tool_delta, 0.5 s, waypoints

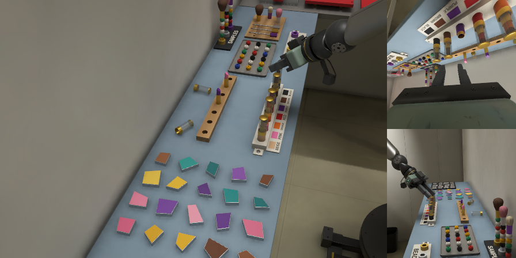R 221 564 944, -50 66 56, -75 0 -67, 30. Base. Camera 689, -2 64 77, 100 3 0

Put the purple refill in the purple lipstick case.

R462590544492541484495 B500500500
